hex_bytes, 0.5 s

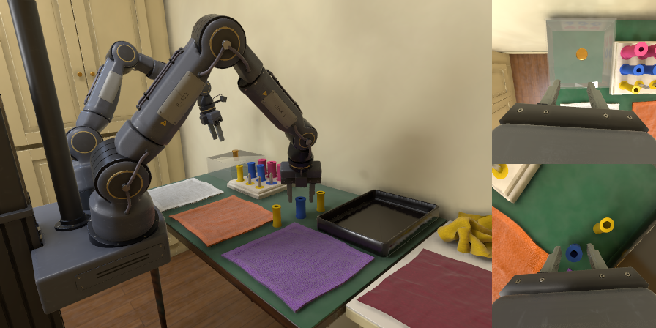R 141 351 851, 4 94 35, 99 1 -14, 50. L -138 234 1312, 22 97 14, 54 0 -84, 53. Base. Camera 412, -2 27 96, 100 7 0

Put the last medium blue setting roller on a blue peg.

7C27FC8AB80080080092280080080080080080084D800800800
